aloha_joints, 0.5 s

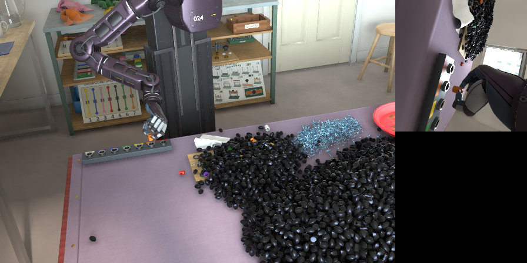R joints -40 52 -17 128 -43 -61 32, 287 -341 54, 29 -74 -60, 93 37 0, 4, tips 15 27 90, 15 49 91, 5 37 58, -8 35 51, -18 33 46. Torso joints 663. Base. Camera 1402 -781 733, -76 42 -49, 52 85 -7
[-0.700, 0.906, -0.297, 2.230, -0.753, -1.061, 0.553, 0.05, 0.015, 0.027, 0.090, 0.015, 0.049, 0.091, 0.005, 0.037, 0.058, -0.008, 0.035, 0.051, -0.018, 0.033, 0.046, 0.663, 0.000, 0.000, 0.000]

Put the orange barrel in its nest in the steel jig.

[-0.729, 0.959, -0.308, 2.156, -0.840, -0.919, 0.650, 0.00, 0.015, 0.029, 0.089, 0.015, 0.047, 0.091, 0.005, 0.037, 0.058, -0.008, 0.035, 0.051, -0.018, 0.033, 0.046, 0.663, 0.000, 0.000, 0.000]
